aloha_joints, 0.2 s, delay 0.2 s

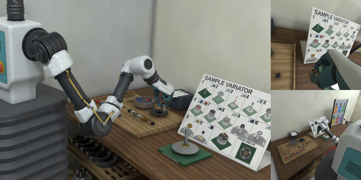R joints 15 24 119 5 -99 52, 472 -364 160, 15 15 -98, 71 -70 0, 8, tips 15 31 124, 15 63 125, 7 45 63, -10 42 56, -22 41 51. Torso joints 398. Base. Camera -815 -1319 761, 71 62 -32, 67 -74 4
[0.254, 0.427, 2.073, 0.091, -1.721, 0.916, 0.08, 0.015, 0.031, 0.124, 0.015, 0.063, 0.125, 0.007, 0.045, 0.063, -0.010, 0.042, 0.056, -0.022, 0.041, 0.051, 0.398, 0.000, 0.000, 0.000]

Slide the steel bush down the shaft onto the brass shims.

[0.211, 0.695, 2.051, 0.157, -1.835, 1.348, 0.00, 0.016, 0.042, 0.121, 0.017, 0.053, 0.122, 0.007, 0.046, 0.063, -0.010, 0.042, 0.057, -0.022, 0.041, 0.051, 0.398, 0.000, 0.000, 0.000]
